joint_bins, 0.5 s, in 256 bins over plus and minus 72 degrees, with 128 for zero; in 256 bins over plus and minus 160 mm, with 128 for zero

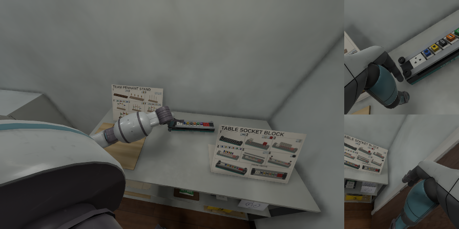R joints -56 51 129 138 117 -101 15, 149 -497 589, 0 0 -100, 100 0 0, 119, tips 21 -14 152, 30 130 154, 6 130 154. L joints 18 49 -21 120 16 -86 64, 565 365 75, -2 -1 -100, -86 -50 3, 16, tips 21 -33 153, 23 -83 155, 8 -54 92. Torso joints 547. Base. Head 34 44. Camera 122 48 731, 59 40 -70, 56 -83 0

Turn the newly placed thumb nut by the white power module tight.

128 128 128 128 128 128 128 255 128 128 128 128 128 128 128 128 128 136 123 122 123 126 125 127 34 128 128 128 128 128 128 128 128 128 128 128 128 128 128 128
